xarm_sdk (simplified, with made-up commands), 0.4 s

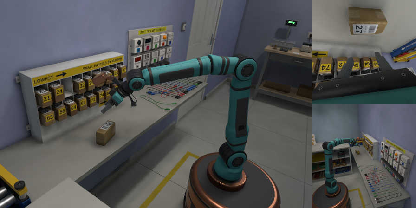R 807 280 178, 66 12 -75, -18 98 0, 64. Base. Camera 387 1201 728, 15 -88 -46, -97 -21 9
arm.set_servo_cartesian([806.8, 280.1, 177.8, -179.9, 41.7, -169.9])
arm.set_gripper_position(496)
base.move(0.0, 0.0, 0.0)

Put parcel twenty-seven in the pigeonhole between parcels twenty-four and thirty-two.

arm.set_servo_cartesian([805.1, 275.6, 167.1, -180.1, 43.8, -150.4])
base.move(0.0, -0.1, 0.0)
